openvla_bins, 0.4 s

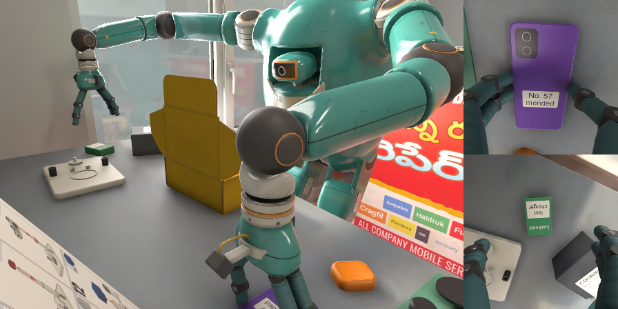R -450 -129 1041, 1 94 35, 51 -30 80, 126, tips 0 -75 146, 12 74 146, -12 74 147. L 41 207 404, 0 95 32, -62 -25 74, 67, tips 0 43 145, 12 -41 146, -12 -41 146. Base. Camera 344, 0 -95 -32

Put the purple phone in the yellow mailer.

128 128 128 128 128 128 203 128 140 128 128 114 128 128 114 128 129 83 114 128 128 128 105 128 128 128 128 128 128 128 128 128 128 128 128
